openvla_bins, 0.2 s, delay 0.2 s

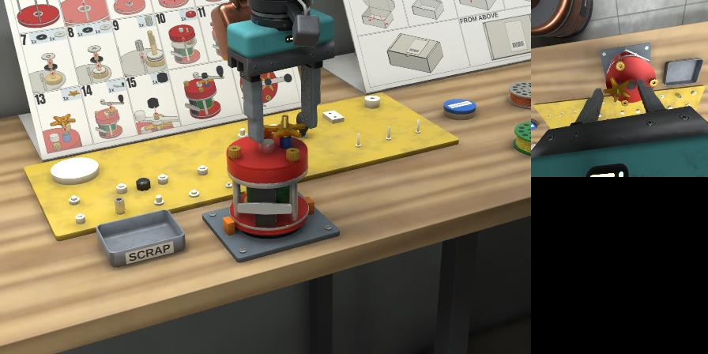R 20 -62 966, 3 89 45, -86 25 -44, 60. Base. Camera 515, -3 -89 -45

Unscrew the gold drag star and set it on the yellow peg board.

129 127 128 131 203 168 140 128 128 128
